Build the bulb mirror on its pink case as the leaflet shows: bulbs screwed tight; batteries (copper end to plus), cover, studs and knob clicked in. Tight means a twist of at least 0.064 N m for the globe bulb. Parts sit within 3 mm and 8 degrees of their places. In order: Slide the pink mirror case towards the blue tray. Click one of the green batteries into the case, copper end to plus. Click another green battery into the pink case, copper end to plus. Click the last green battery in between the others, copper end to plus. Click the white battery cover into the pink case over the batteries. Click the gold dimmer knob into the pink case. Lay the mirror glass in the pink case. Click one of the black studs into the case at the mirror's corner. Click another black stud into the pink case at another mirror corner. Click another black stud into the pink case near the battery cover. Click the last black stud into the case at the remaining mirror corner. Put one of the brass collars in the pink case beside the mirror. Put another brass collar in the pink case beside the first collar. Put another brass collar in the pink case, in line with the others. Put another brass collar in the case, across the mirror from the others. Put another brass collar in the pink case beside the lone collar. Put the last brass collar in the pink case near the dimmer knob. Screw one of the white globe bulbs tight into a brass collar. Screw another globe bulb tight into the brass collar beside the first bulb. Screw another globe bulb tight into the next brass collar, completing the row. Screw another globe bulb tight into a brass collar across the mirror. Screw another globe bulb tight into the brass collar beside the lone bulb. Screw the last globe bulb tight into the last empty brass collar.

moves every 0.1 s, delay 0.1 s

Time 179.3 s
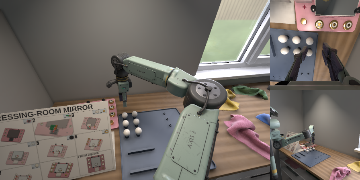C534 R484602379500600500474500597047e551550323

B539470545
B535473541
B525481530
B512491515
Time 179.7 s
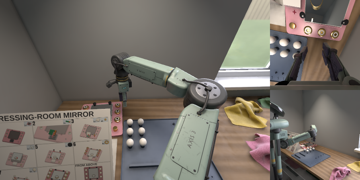C534 R484603379500600500474500597047e551550319

hold
hold
hold
hold
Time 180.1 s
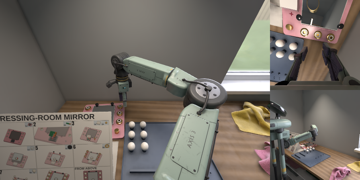C534 R484602379500600500474500597047e551550320

hold
hold
R507501486500483500500
R514502472500465500500
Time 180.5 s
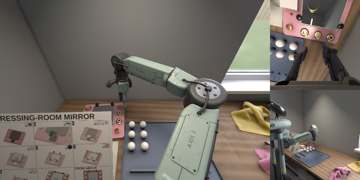C534 R485603377500600500467500594047e553550318

R519502463500454500500
R518503463500451500500
R516506466500450500500
R514509471499454500500
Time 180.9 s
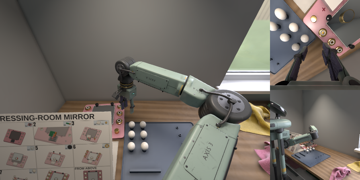C534 R491604364500600501420500559047e562554311

R511517477499470500500
R509523483499486500500
R505517490
R501506497
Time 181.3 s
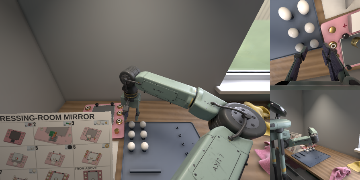C534 R496611355500600500403500526047e570561305

hold
hold
hold
hold
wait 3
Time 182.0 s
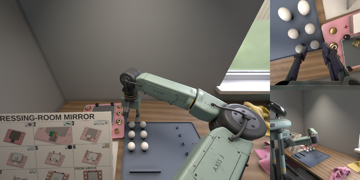C534 R496612355500600500403500526047e570562305

R500500499
hold
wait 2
R500510500
R500519499
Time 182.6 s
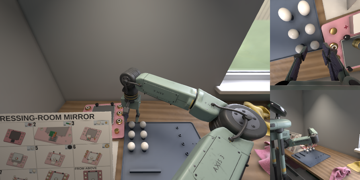C534 R496612354500600500403500526047e571562305

R500523499
R500520500
R500515500
R500509500500500500484
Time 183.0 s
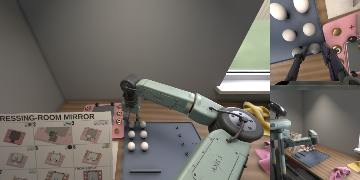C534 R495621354500600500404500526047e571567305

R501505500
hold
R500500500
hold
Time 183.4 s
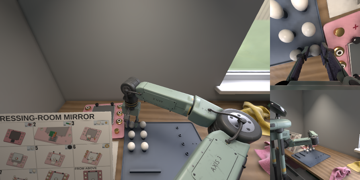C534 R496623354500600500404500526035e571567305

hold
R500489500500499500495
R498477501500497500500
R490467505500493500500
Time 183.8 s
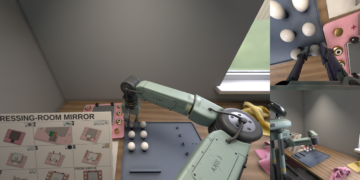C534 R495618354500600500403500524034e571565305

R478463510500488500500
R463469518500483499500
R452479524500480499500
R446490527500480500500
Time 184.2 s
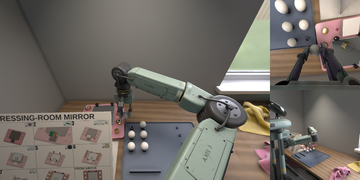C534 R485606360500600499400500506034e564560313

R443496528501481501500
R443500527501483501500
R443501527501484500500
R443501528501484500500
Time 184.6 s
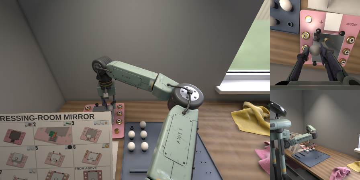C534 R462604371500600499402500480034e543559328

R443501529502484500500
R443501529502483501500
R444503528501483501500
R447507526501483501500
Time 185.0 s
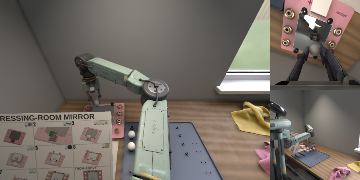C534 R435604384500600499411500455034e511560338

R454511523502484500500
R464517518502490500500
R476520513
R489515507
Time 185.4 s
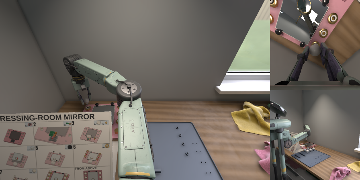C534 R420609390501600499418500442034e494562339

R497507503
hold
hold
hold
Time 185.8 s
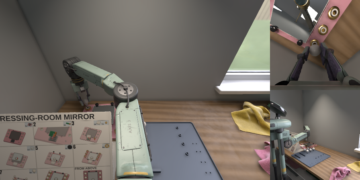C534 R419612392500600500418500442034e491564339

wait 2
R501506500500492500500
R502512501500485500500
R502513501500488500500
R500509500
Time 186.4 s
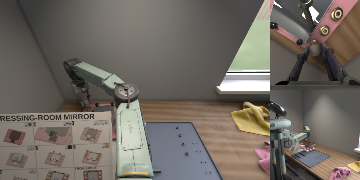C534 R419614392500600500425500434034e492565340

R500507500
R500506500500504500500
R500504500500524500500
R500502500500547500500
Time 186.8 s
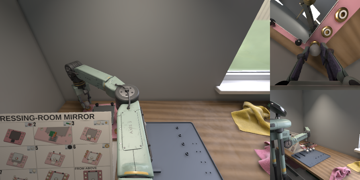C534 R419618392500600500426500432034e492567340

R500502500500559500500
R500502500500561500500
R500502500500561500500
R500502500500562500500
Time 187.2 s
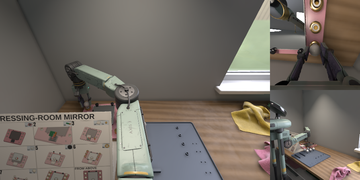C534 R419618392500600500400500500034e492566340

R500502500500561500500
R500502500500561500500
R500502500500562500500
R500502500500562500500
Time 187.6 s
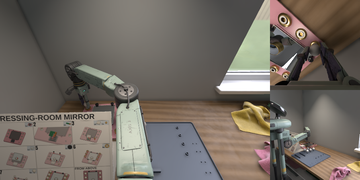C534 R419618392500600500444500583034e492565340

R500502501500563500500
R500502501500562500500
R500502501500561500500
R500502501500561500500
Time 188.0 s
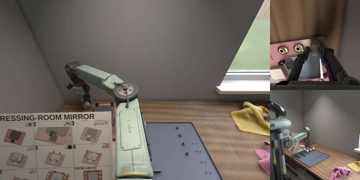C534 R419618392500600500528500596034e492564339

R500502501500562500500
R500502501500562500500
R500502501500561500500
R500502501500562500500
